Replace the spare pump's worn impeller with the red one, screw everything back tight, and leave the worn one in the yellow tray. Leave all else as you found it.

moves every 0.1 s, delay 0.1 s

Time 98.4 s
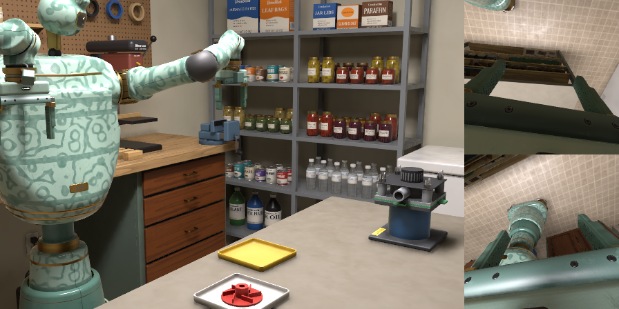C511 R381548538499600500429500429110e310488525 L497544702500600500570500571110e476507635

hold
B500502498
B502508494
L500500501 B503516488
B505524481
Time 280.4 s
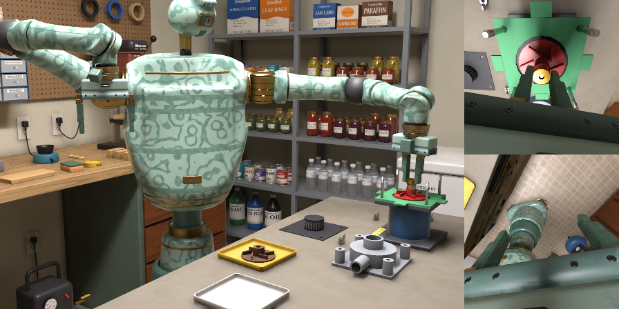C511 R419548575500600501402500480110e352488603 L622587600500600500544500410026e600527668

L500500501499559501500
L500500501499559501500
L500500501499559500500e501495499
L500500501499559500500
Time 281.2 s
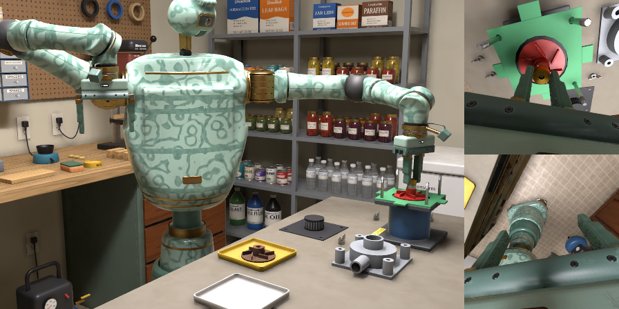C511 R419548575500600501402500480110e352488603 L622587600501600500403501474026e600525668

L500500501499560501500
L500500501499559501500
L500500501500559501500
L500500501500559501500
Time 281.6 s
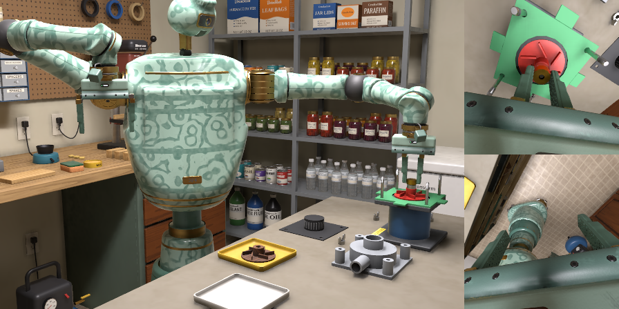C511 R419548575500600501402500480110e352488603 L622587600501600500419501559026e600525668

L500500501500559501500
L500500501500558501500
L500500501500559501500
L500500501500559501500
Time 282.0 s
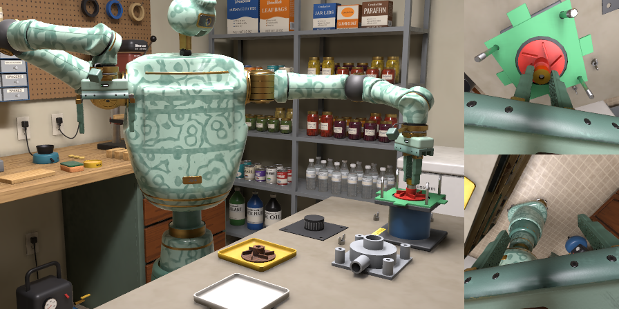C511 R419548575500600501402500480110e352488603 L622587600501600500495500600026e600525668

L500500501500555501500e500496500
L500499501500535501500
hold
L500499501500502500500
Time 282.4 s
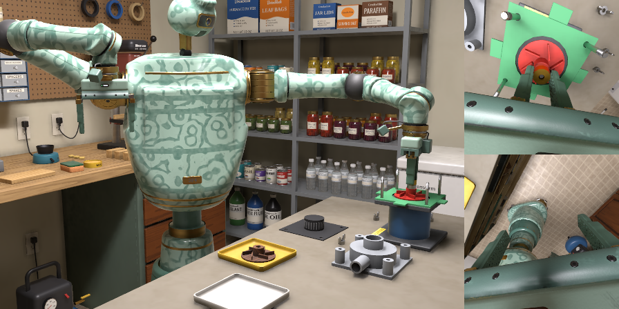C511 R419548575500600501402500480110e352488603 L622587600500600500555500583026e600524668

hold
hold
L500499501500500500510
L500499501500500500507
hold
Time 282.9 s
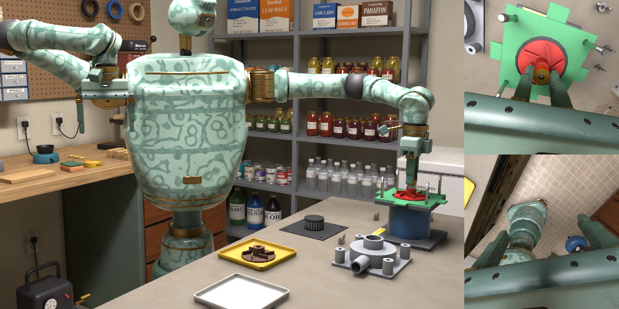C511 R419548575500600501402500480110e352488603 L622587600500600500556500583036e600524668

L500500500
L500500500500496500515
L500500500500475500500
L500499500500453500500
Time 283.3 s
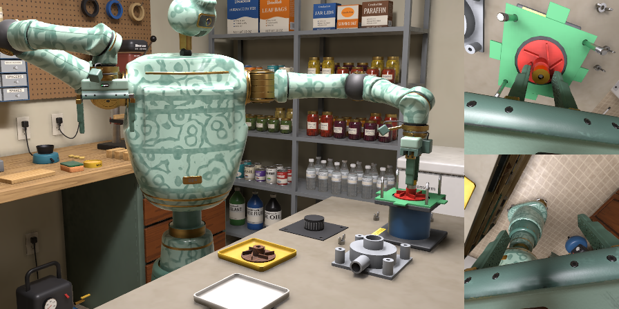C511 R419548575500600501402500480110e352488603 L622587600500600500550500587048e600524668

L500499501500443500500
L500500500501442500500
L499500500501441500500
L499499500500442499500
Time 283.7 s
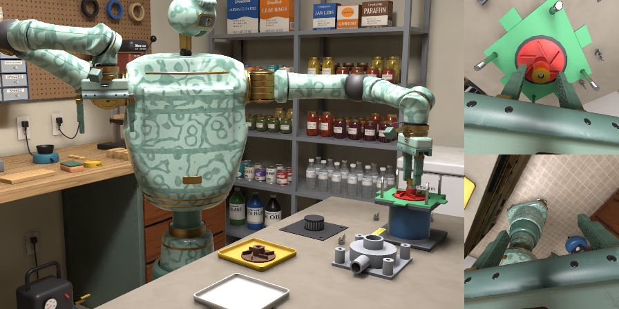C511 R419548575500600501402500480110e352488603 L622587600500600500468500595048e600525668

L500500501500441499500
L500500501500440500500
L500499500501441500500
L500499500501442500500e500498499
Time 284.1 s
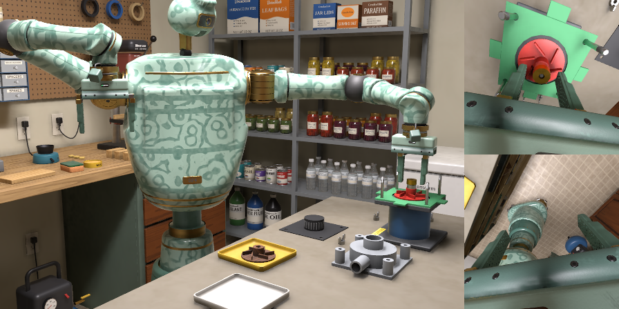C511 R419548575500600501402500480110e352488603 L622587600500600500406500534048e600526668

L499500500500442499500
L499500501500441499500
L500500501501441500500
L500499500501441500500
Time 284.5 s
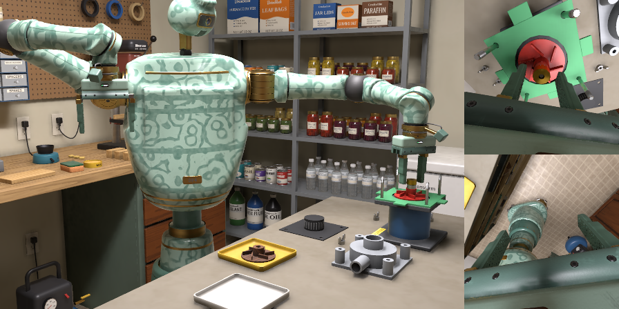C511 R419548575500600501402500480110e352488603 L622587600500600500414500450048e600526668

L500499500500441500500
L500500501500442499500
L500500501501442499500
L499500500501441500500
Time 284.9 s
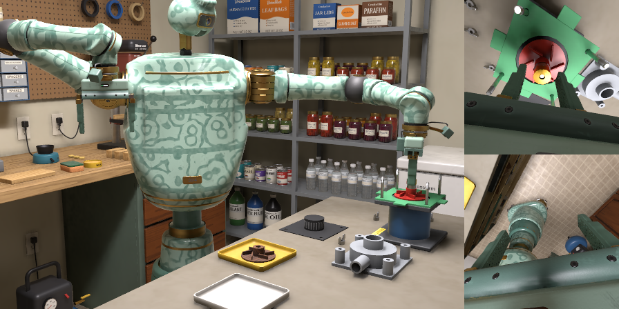C511 R419548575500600501402500480110e352488603 L622587600500600500484500401048e600527668

L500499499500440500500
L500499500500441500500e501498499
L500500501501441500500
L500499501501442500500
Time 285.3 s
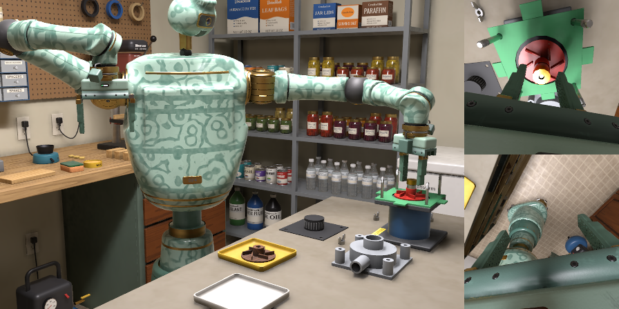C511 R419548575499600501402500480110e352488603 L622587600500600500567500426048e600526668

L499500501501441500500
L499500500501441500500
L500499500500442499500
L500499500500445499467
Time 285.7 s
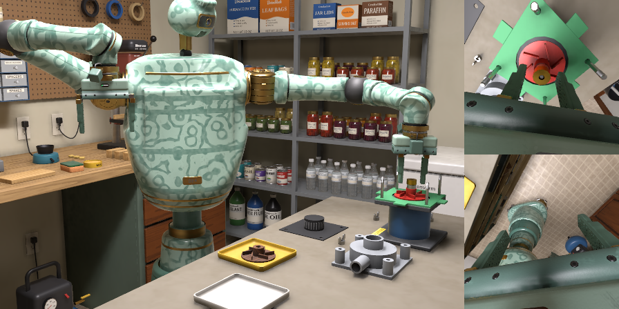C511 R419548575500600501402500480110e352488603 L622587600500600500600500504048e600527668

L500500501500465500500
hold
hold
L500500501500504500500
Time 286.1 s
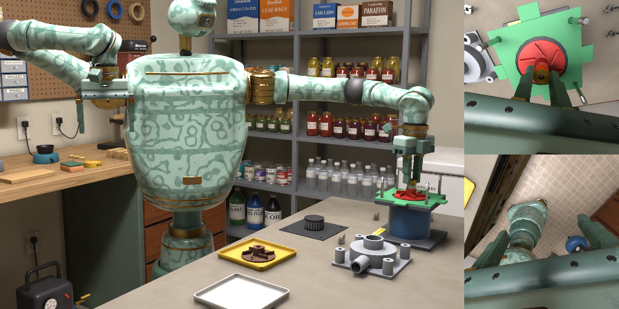C511 R419548575500600501402500480110e352488603 L622587600500600500590500544025e600528669

L500500501500524501500
L500500501500547501500
L500500500500557500500
L500500500499559501500
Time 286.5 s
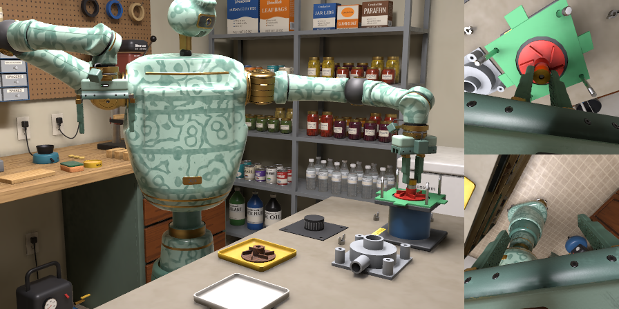C511 R419548575500600501402500480110e352488603 L622587600500600500600500499025e600528668

L500500501499559501500
L500500501500558500500e500496500
L500500501500558500500
L500500501500559500500
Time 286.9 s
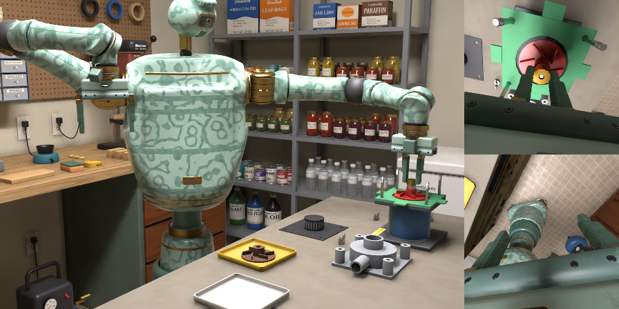C511 R419548575500600501402500480110e352488603 L622587600500600500563500422025e600526668

L500500501499559500500
L499500501499559500500
L499500501499558500500
L499500501500559501500
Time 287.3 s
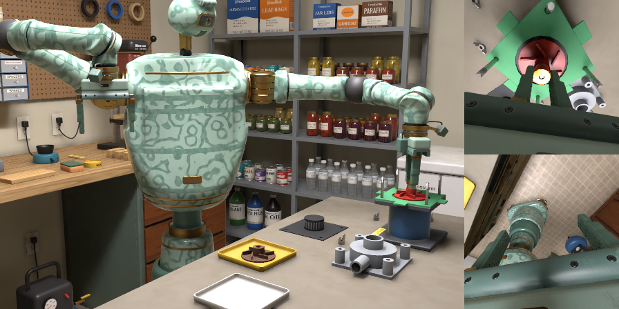C511 R419548575499600501402500480110e352488603 L622587600500600500480500402025e600526668

L500500501500559501500
L500500501499558501500
L500500501499559501500
L500500501499559501500e500496502
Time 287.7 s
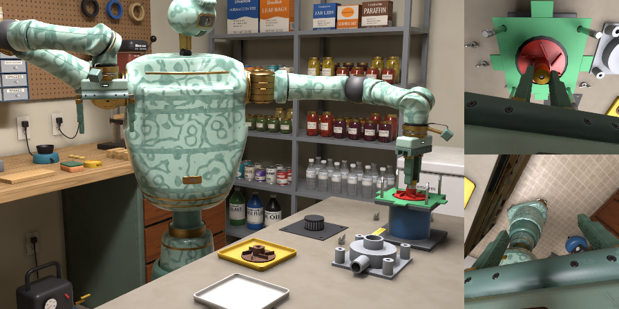C511 R419548575500600501402500480110e352488603 L622587600500600500411500454025e600526668

L500500501499559501500
L500500501500559501500
L500500501500559500500
L500500501500559501500
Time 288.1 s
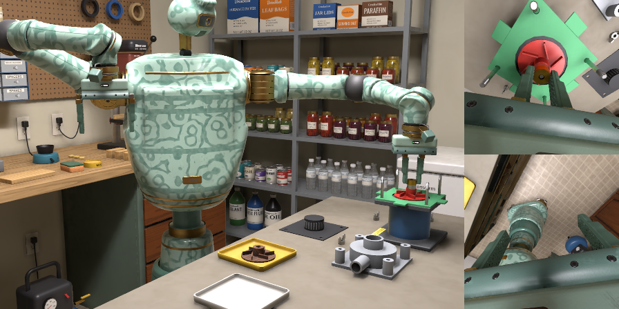C511 R419548575500600501402500480110e352488603 L622588600500600500408500540025e600525668

L500500501500559501500
L500500501499559501500
L500500501499558500500
L500500501499558500500
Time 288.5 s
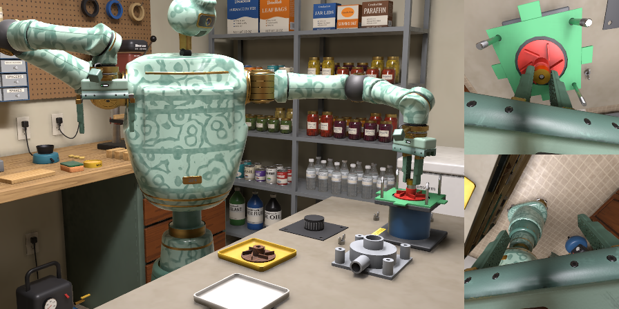C511 R419548575500600501402500480110e352488603 L622588600500600500473500596025e600525668

L500500501500559500500
L500499501500555500500
L500499501500534500500e500497500
L500499501500512500500
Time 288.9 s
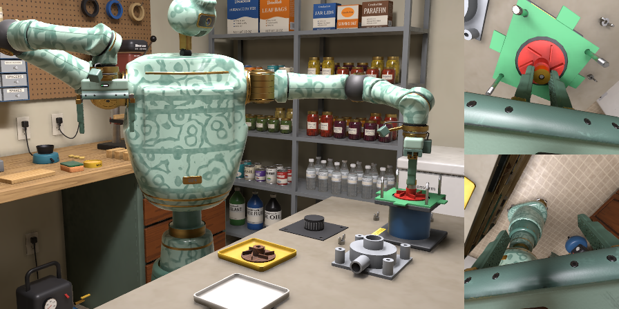C511 R419548575500600501402500480110e352488603 L622588600500600500552500586025e600524668

hold
hold
L500499501500499500510
L500499501500499500508
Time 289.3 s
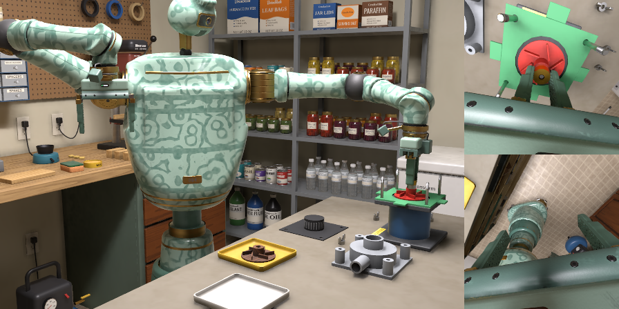C511 R419548575500600501402500480110e352488603 L622588600500600500556500583027e600524668

L500499500500496500513
L500500500500477500500
L500500500500456500500
L500500501500446500500
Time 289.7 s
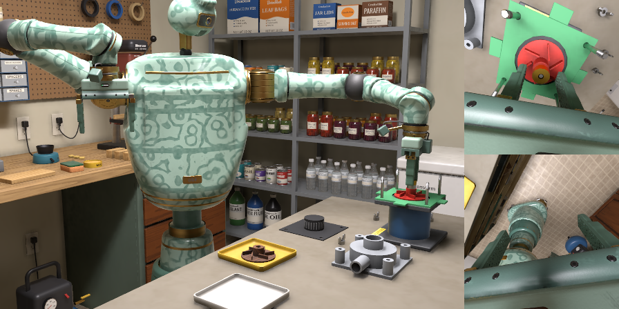C511 R419548575500600501402500480110e352488603 L622588600500600500534500594048e600524668

L500499500500444500500
L499500500501445500500
L499500500501445500500
L500500500500445499500
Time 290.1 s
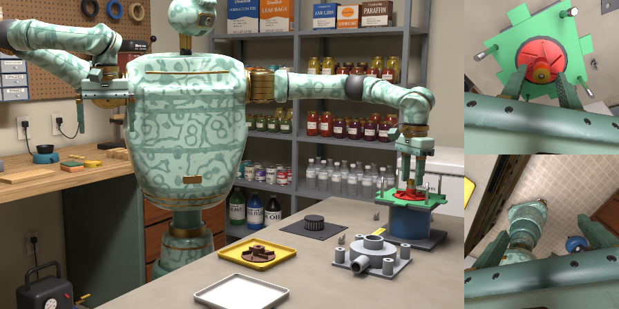C511 R419548575500600501402500480110e352488603 L622588600500600500453499588048e599525668

L500499501500444499500e501498500
L500499501500444500500
L500499500500444500500
L500500500501445500500
